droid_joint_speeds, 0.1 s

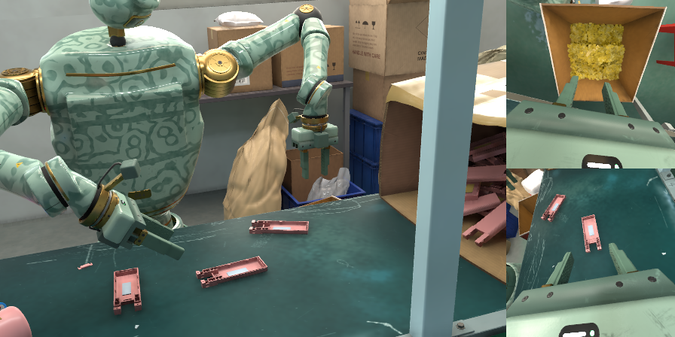R joints 99 17 -88 60 -71 69 -86, 646 28 93, -7 77 -64, 100 9 0, 66. L joints 56 120 -67 139 106 -66 -132, 287 448 36, 1 -1 -100, -9 100 -1, 45. Torso joints 166. Camera 1409 -29 481, -91 25 -33, 28 96 -5

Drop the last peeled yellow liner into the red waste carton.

done
